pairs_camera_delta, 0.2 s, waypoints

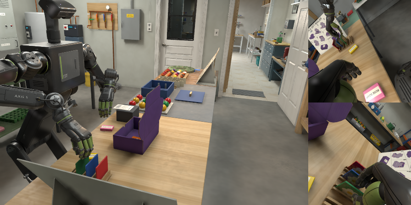R -283 197 915, -5 96 29, 96 13 -25, 23, tips 15 28 124, 21 66 125, 4 66 126, -13 66 121, -27 68 110. L -280 55 1314, -3 94 34, 10 -34 94, 68, tips 15 -5 125, 21 -88 126, 4 -88 125, -12 -89 121, -27 -89 109. Base. Camera 617, 3 -94 -34

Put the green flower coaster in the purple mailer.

R: position x=-1 y=+24 z=+8 rotation rx=-0.1 ry=+0.3 rz=+0.1 grip=+1 thumb thumb_x=+0 thumb_y=+0 thumb_z=+0 index index_x=+0 index_y=+0 index_z=+0 middle middle_x=+0 middle_y=+0 middle_z=-1 ring ring_x=+0 ring_y=+1 ring_z=+0 little little_x=-1 little_y=-1 little_z=+0 | L: position x=+1 y=+0 z=+0 rotation rx=-0.1 ry=+0.2 rz=+0.1 grip=+1 thumb thumb_x=+0 thumb_y=+1 thumb_z=+0 index index_x=+0 index_y=+0 index_z=+0 middle middle_x=+0 middle_y=+0 middle_z=+0 ring ring_x=+0 ring_y=+0 ring_z=+0 little little_x=-1 little_y=-2 little_z=-1 | base forward=+0 left=+0 turn_left=+0.0
